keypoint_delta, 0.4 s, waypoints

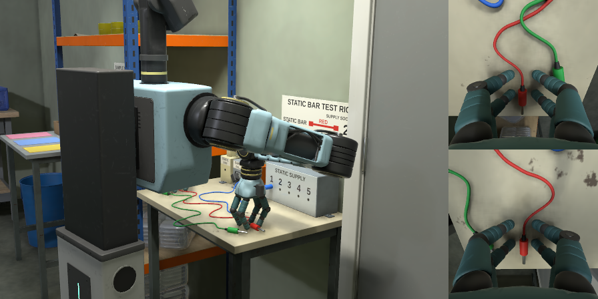R 76 491 1388, -2 100 3, 83 0 55, 26, tips 18 -21 131, 19 21 131, -19 21 131, -19 -21 131. L -163 491 1750, 1 100 -3, -83 0 -55, 26, tips 19 21 131, 19 -21 131, -19 -21 131, -19 21 131. Base. Camera 1326, 0 20 98, 100 -1 0

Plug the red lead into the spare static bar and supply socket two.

R500500500511501508489501493t500508500i500494500m500494500r500505500 L500500501512500506488500491t500492500i500508500m500506500r500494500 B500500500
